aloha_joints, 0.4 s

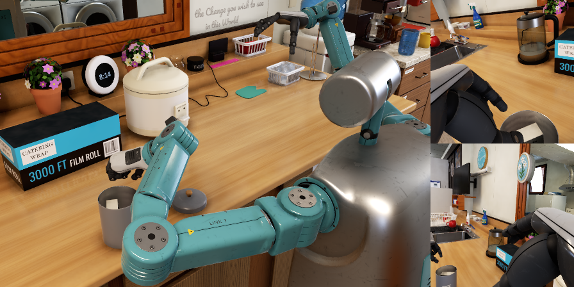R joints 96 31 -17 69 -75 92 -165, 518 -181 459, -21 75 -62, 71 56 43, 96, tips 15 -12 123, 21 106 124, 4 106 125. L joints 106 77 -79 130 52 -94 117, 501 378 218, 49 -16 -86, -47 -88 -10, 21, tips 16 -22 124, 15 -72 126, 7 -44 73. Torso joints 283. Camera -321 828 827, 64 -59 -49, -67 -74 2
[1.844, 1.342, -1.379, 2.266, 0.902, -1.648, 2.045, 0.21, 0.016, -0.022, 0.124, 0.015, -0.072, 0.126, 0.007, -0.044, 0.073, 1.668, 0.539, -0.298, 1.202, -1.317, 1.606, -2.881, 1.00, 0.015, -0.012, 0.123, 0.021, 0.106, 0.124, 0.004, 0.106, 0.125, 0.283]

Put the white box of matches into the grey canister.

[1.897, 1.347, -1.321, 2.309, 0.985, -1.735, 2.034, 0.21, 0.015, -0.022, 0.124, 0.015, -0.072, 0.126, 0.007, -0.044, 0.075, 1.668, 0.539, -0.299, 1.201, -1.317, 1.606, -2.881, 1.00, 0.015, -0.012, 0.123, 0.021, 0.106, 0.124, 0.004, 0.106, 0.125, 0.283]
